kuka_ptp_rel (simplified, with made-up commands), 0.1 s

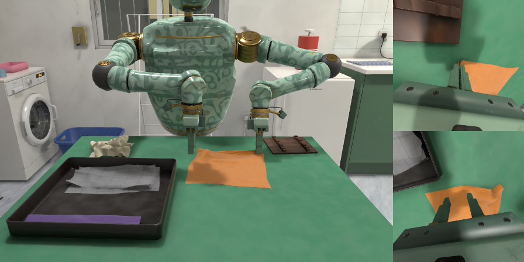R joints 88 6 -91 91 111 -107 30, 443 39 72, 3 -1 -100, -100 0 -3, 40. L joints 68 74 -94 143 66 -86 12, 340 275 20, 28 0 -96, 96 0 28, 2. Torso joints 283. Base. Camera 1358 122 479, -93 -7 -36, -7 100 -1

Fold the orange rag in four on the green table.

R: PTP_REL {A1 0.75, A2 -0.34, A3 -0.92, A4 2.02, A5 0.47, A6 -0.10, A7 2.98}
L: GRIP(0.0)
